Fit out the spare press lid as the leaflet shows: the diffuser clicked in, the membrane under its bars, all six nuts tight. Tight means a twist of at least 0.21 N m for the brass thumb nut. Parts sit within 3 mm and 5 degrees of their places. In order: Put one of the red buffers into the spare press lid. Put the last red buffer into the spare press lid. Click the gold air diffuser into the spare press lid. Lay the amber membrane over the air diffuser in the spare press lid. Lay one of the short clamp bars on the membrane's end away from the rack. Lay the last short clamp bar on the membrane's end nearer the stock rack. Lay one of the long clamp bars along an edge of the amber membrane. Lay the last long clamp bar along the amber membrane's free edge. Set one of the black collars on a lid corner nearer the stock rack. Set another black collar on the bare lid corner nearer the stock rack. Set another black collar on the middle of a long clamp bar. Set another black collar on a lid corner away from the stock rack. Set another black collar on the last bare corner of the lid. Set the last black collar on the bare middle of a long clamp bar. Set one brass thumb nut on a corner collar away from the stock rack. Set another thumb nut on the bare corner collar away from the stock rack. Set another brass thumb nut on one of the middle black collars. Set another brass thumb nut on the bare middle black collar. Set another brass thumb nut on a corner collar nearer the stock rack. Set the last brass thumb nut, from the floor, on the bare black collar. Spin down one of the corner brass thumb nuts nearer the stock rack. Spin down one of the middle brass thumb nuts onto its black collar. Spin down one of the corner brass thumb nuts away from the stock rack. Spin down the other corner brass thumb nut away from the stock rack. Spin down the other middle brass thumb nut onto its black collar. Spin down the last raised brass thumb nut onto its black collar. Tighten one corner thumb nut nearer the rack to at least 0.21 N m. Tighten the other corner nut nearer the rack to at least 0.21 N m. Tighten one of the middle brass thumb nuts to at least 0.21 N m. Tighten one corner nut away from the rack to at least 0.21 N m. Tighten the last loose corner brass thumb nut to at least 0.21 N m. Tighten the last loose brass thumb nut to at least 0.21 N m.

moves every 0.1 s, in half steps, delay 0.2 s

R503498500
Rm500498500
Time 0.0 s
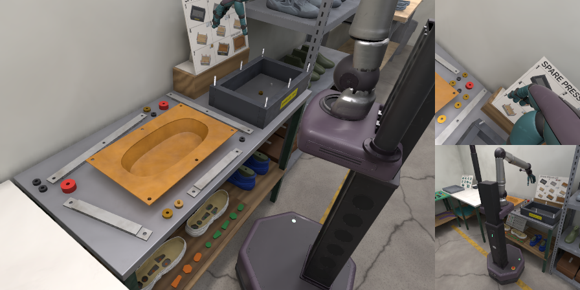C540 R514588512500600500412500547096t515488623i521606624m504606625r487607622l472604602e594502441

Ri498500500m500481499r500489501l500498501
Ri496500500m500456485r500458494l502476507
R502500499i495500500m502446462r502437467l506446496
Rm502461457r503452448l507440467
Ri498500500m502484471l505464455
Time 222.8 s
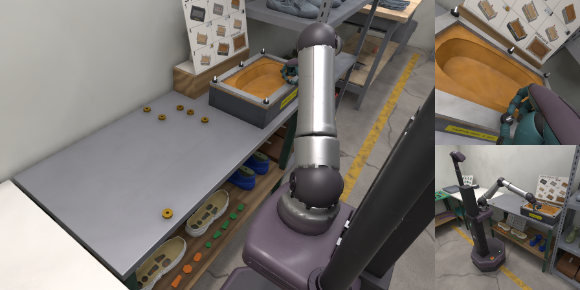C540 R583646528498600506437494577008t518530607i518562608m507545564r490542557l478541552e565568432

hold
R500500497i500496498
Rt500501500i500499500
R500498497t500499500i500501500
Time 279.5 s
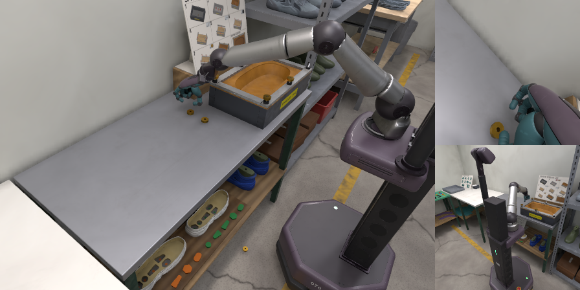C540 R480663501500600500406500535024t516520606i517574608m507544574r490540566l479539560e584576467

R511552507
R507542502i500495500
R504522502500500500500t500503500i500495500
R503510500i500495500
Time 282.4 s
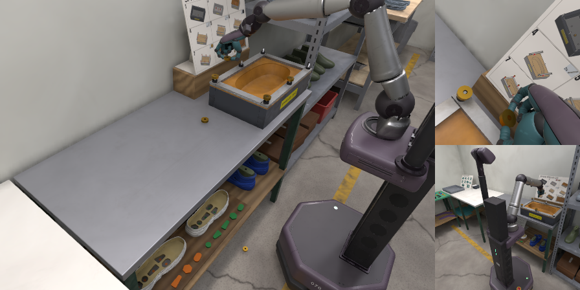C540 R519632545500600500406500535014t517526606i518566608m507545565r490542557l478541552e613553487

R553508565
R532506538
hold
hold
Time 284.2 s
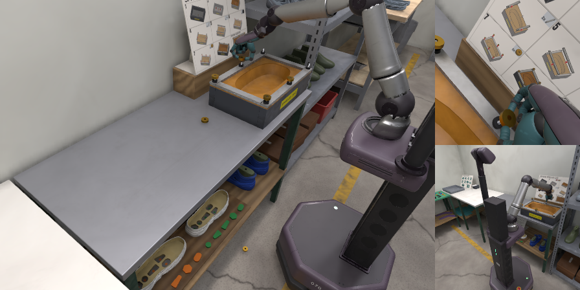C540 R534640564500600500406500535014t517526606i518566608m507545565r490542557l478541552e618555498

R503512500
R503512500
R502512499
R502512499
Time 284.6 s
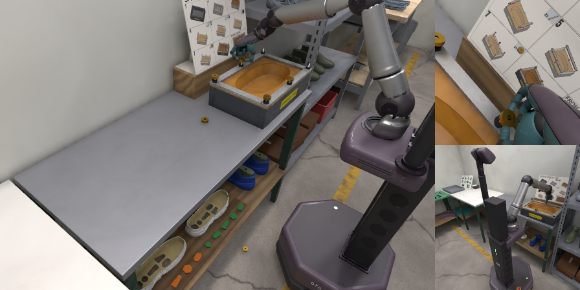C540 R535642564500600500406500535014t517526606i518566608m507545565r490542557l478541552e618555498

hold
hold
R502498499
Rt501501499
hold
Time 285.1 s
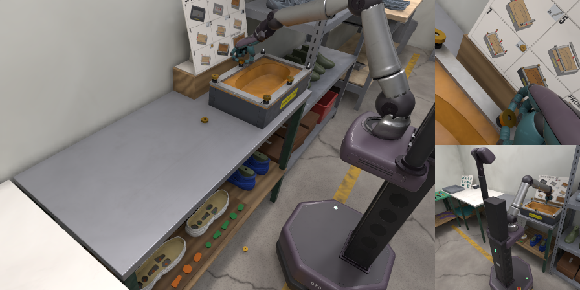C540 R535644564500600500406500535014t517526606i518566608m507545565r490542557l478541552e617556499

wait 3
Ri500497499
R503498500t500501500i500499500
R503496500t500498500i500502500
R500492497t500499500i500501500
R497474484t500497500i500502500
R491456465t499495500i499505500
R483452431t499494500i499506500m500499504r500499504l501498503
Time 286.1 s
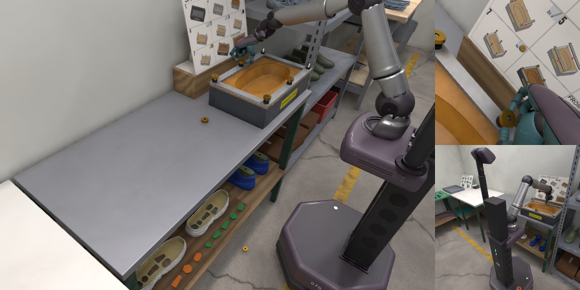C540 R534643563500600500406500535017t518525607i517568608m507545565r490542557l478541552e617555499

R474460401t499497500m500500506l500499503
R465472382m500500506r500500504
R459480378m500499505r500501503l500500502
R450488380r500500502
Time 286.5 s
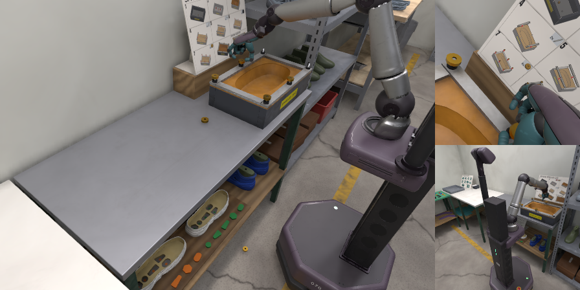C540 R531636551500600500406500535025t517519607i516574608m507544570r490541561l478540555e619551491

R441494382r500500502l500500502
R435502384
R437512386m499500501r500500502l500500502
R439530392r500499501l501500501
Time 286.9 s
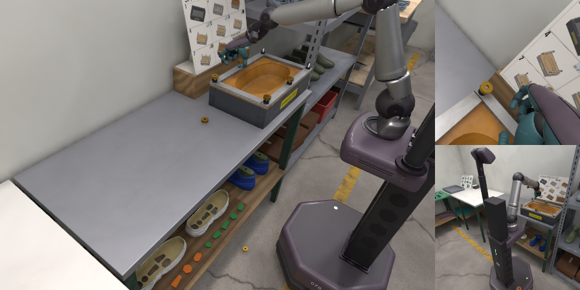C540 R521634530500600500406500535024t517519607i516574608m507543573r490542564l478540557e618549480

R441550397r500499501
R444566403l501499501
R446574406r500499501
R449576409
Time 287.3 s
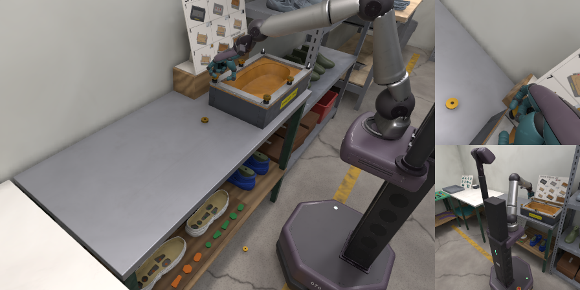C540 R510640510500600500406500535024t517519607i516574608m506543574r490541565l479540559e611551471

R452576412
R463572432
R475566453
R491544477500500500500
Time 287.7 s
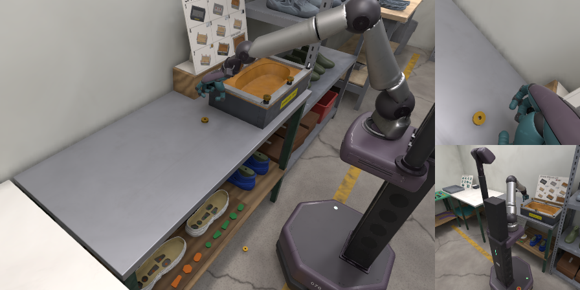C540 R500654494500600500406500535024t517519607i516574608m506543574r490540566l479539560e601557463

hold
R500504497
hold
hold
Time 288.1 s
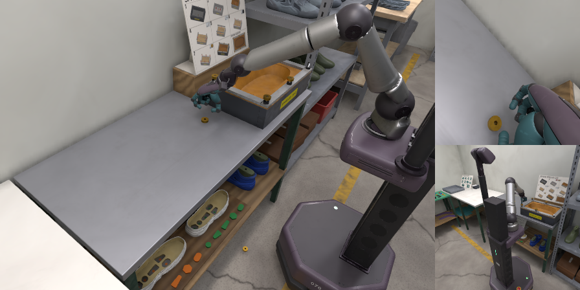C540 R498661490500600500406500535024t517519607i516574608m506543574r490540566l479539560e596562460

R501516502
R500536503
R500554503
R500558503t500504500i501494500
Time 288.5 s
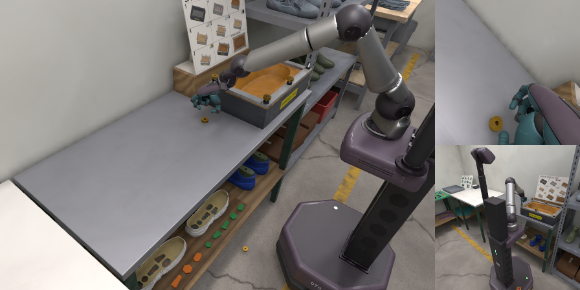C540 R498663490500600500406500535024t517519607i516574608m506543574r490540566l479539560e595563460

R501552502
R501540502i500494500
R503522500t500502500i500494500
Rt501503500i501494500
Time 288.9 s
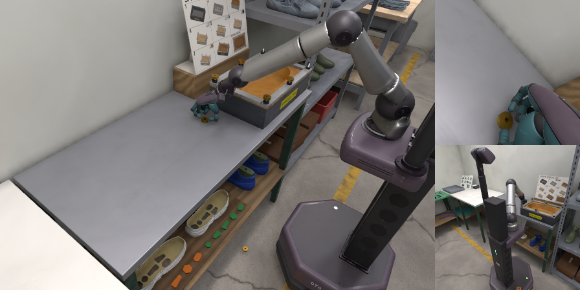C540 R497673490500600500406500535018t517522607i517569608m506543574r490540566l479539560e591567461

Rt501503500i501494500
Rt500499500i500499499
Rt499501499i500497498m500500499r500500499l500500499
Rt500503498i501496497m501500497r500500497l500500497
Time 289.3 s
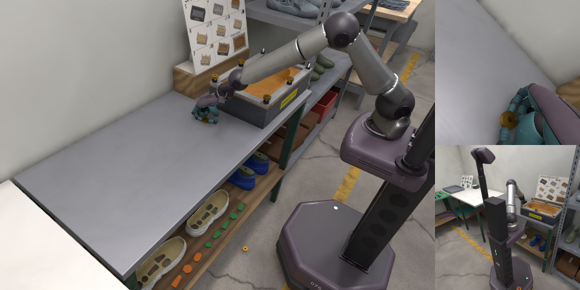C540 R497675490500600500406500535014t517525607i518564609m506543574r490540566l479539560e590568461

Rl501500497
R504494502t501504499i501495498m500500497r500500497
R507468505m500500497r500500497l501501498
R513438510t499502499m500500497l500500498e527470495
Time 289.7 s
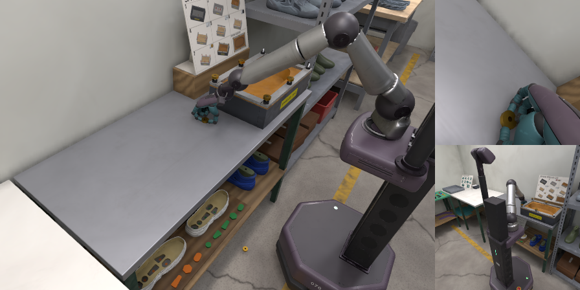C540 R497675490500600500406500535013t517526606i518564608m507543571r490540563l479539557e590568461

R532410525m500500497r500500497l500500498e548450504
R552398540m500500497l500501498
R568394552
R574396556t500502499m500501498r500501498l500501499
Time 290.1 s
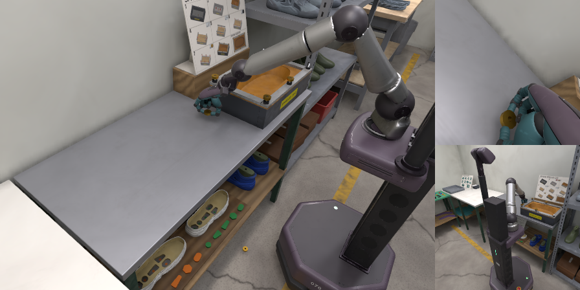C540 R500664493500600500406500535012t517526606i518564608m506543567r490540560l479539554e594564461

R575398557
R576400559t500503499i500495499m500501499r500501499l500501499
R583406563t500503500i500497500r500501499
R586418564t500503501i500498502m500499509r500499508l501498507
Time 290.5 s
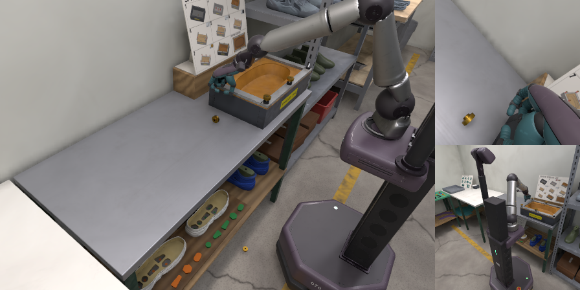C540 R513646503500600500406500535009t517528605i519559606m506544565r490541558l478541553e609552466

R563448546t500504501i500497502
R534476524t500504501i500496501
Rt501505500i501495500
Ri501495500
